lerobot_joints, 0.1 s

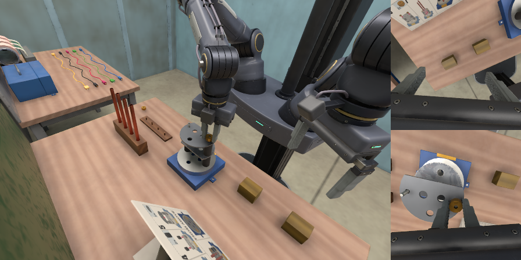R joints -12 59 39 90 -54 68 -137, 425 72 184, 0 -1 -100, -51 86 0, 23. L joints 22 5 12 112 -24 61 -19, 365 324 282, 0 0 -100, -34 -94 0, 110. Torso joints 501. Base. Camera 694 396 552, -43 -64 -64, -86 52 5
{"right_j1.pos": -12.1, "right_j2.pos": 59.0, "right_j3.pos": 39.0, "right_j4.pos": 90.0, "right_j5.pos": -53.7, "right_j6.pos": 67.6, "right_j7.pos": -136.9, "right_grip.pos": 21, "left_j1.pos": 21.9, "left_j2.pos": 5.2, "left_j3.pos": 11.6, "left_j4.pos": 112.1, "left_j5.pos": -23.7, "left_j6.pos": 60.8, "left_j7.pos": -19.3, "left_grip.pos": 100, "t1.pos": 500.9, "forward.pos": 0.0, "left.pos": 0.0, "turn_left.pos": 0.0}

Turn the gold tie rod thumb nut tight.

{"right_j1.pos": -12.1, "right_j2.pos": 59.0, "right_j3.pos": 39.2, "right_j4.pos": 90.0, "right_j5.pos": -53.7, "right_j6.pos": 67.8, "right_j7.pos": -132.3, "right_grip.pos": 0, "left_j1.pos": 21.9, "left_j2.pos": 5.2, "left_j3.pos": 11.6, "left_j4.pos": 112.1, "left_j5.pos": -23.7, "left_j6.pos": 60.8, "left_j7.pos": -19.3, "left_grip.pos": 100, "t1.pos": 500.8, "forward.pos": -0.1, "left.pos": 0.0, "turn_left.pos": 0.0}
